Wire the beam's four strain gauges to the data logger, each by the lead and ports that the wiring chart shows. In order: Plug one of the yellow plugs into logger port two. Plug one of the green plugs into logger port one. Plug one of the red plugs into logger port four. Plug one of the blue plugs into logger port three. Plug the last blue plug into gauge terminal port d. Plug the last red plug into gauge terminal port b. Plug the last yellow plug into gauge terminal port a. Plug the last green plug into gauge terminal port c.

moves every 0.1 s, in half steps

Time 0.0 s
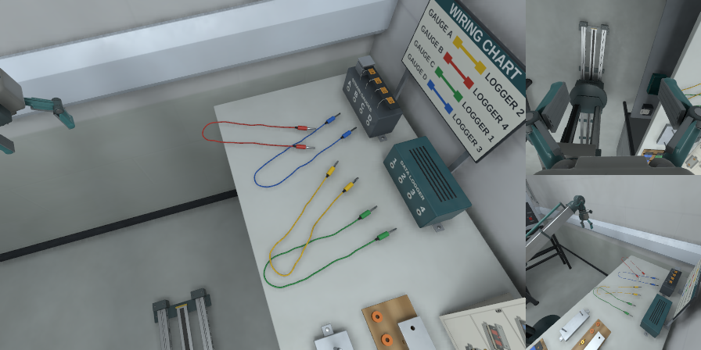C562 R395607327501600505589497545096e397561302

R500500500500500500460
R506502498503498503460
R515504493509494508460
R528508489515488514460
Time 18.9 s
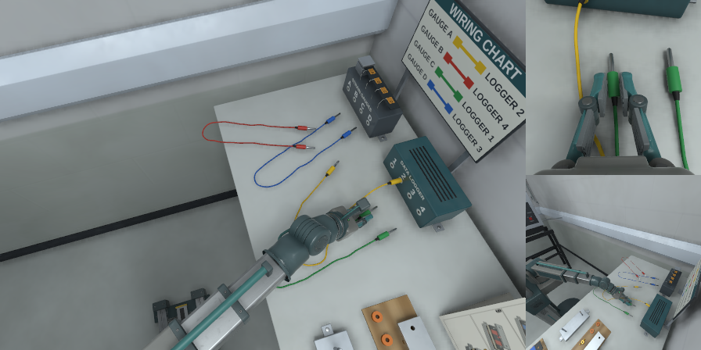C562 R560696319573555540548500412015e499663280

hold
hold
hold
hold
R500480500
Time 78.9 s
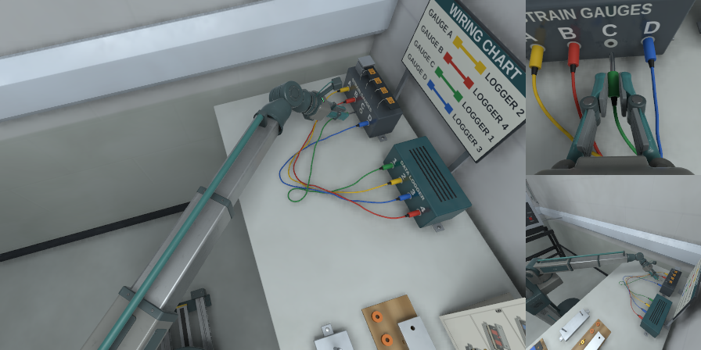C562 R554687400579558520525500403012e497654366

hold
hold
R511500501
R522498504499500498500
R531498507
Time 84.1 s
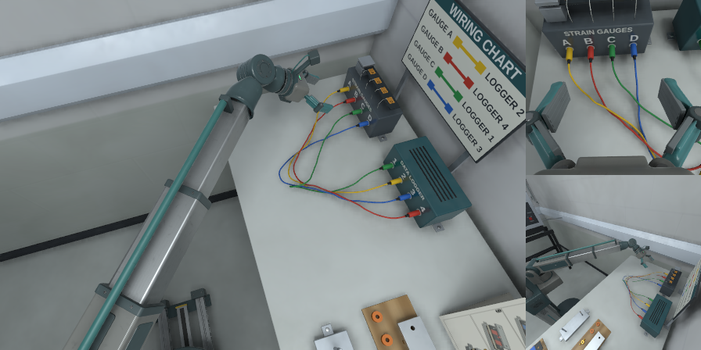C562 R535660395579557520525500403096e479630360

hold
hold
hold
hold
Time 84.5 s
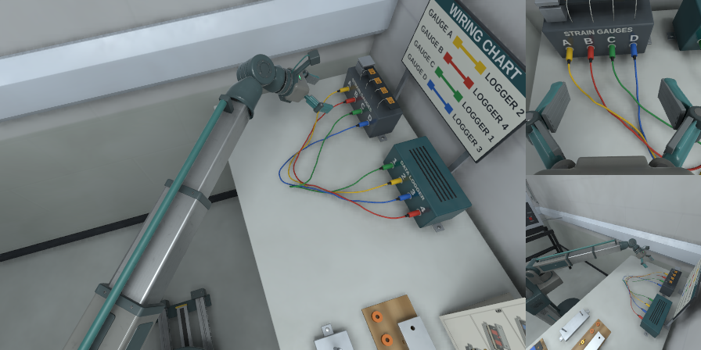C562 R535660395579557520525500403096e479630360

hold
hold
hold
hold
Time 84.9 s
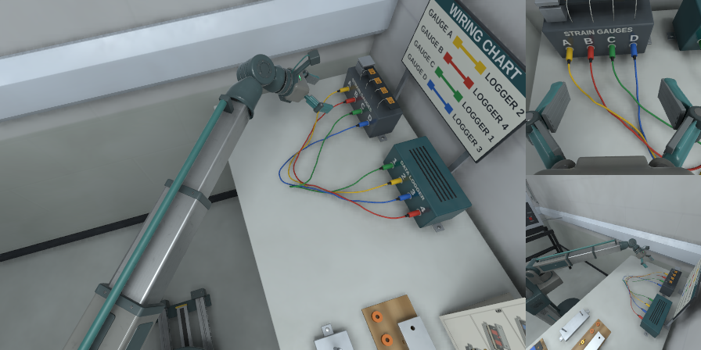C562 R535660395579557520525500403096e479630360

done
